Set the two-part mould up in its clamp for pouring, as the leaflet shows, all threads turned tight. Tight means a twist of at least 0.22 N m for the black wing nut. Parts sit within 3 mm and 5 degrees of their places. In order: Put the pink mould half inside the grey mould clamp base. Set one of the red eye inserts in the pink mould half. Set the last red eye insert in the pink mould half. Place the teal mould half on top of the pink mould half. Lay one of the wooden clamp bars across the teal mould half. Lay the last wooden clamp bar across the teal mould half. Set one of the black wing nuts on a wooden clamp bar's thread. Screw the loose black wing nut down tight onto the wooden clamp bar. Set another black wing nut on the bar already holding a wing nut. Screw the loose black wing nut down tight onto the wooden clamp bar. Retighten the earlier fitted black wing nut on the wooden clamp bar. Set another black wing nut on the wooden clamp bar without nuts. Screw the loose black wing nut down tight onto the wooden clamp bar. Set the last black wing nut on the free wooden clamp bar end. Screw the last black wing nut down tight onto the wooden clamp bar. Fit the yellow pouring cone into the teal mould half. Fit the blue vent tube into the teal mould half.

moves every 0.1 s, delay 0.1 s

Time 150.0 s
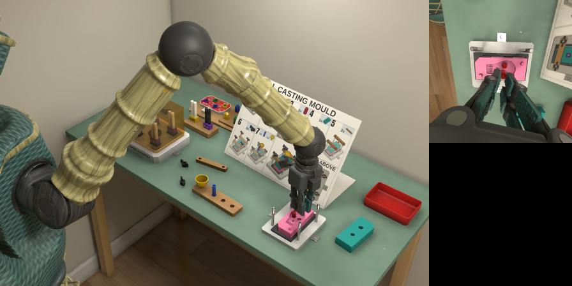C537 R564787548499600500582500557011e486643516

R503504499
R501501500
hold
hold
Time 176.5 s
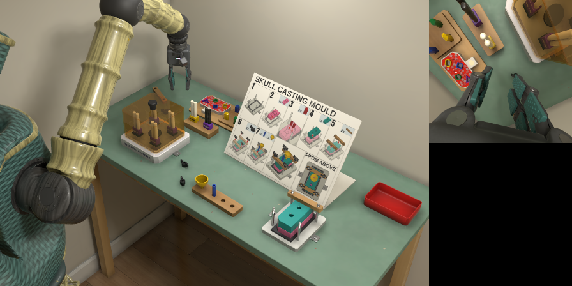C537 R467775702501600499400501496042e439657602

R469520543500480500500
R470522541501481500500
R473522537501483500500
R477524531501488500500
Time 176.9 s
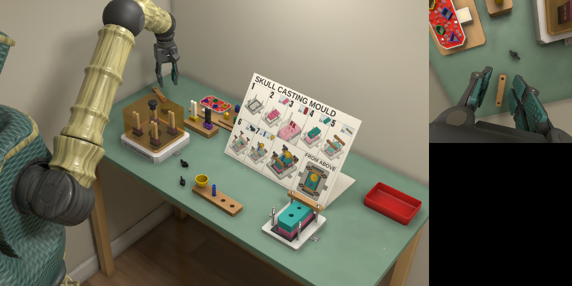C537 R454783721500600499406500466042e438672615

R481526526501493500500
R486523519
R492517512
R495510507501500500500
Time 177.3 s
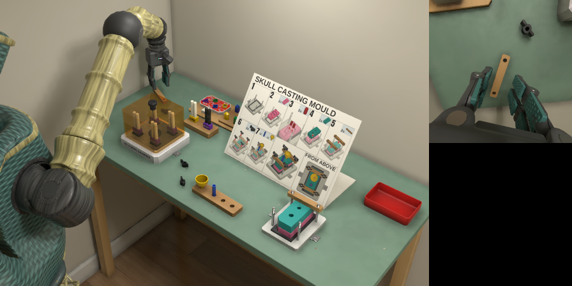C537 R446794733500600499411500455042e434685624

R496506504
hold
hold
R502499499
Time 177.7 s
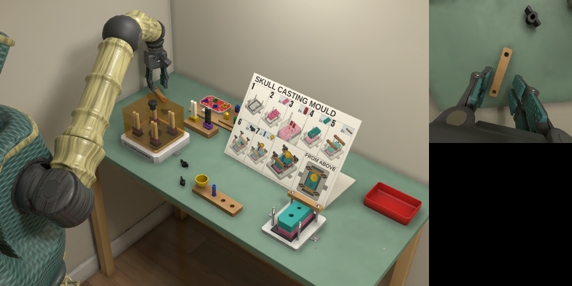C537 R444797735500600500411500454042e433688626

hold
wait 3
R500500499
hold
hold
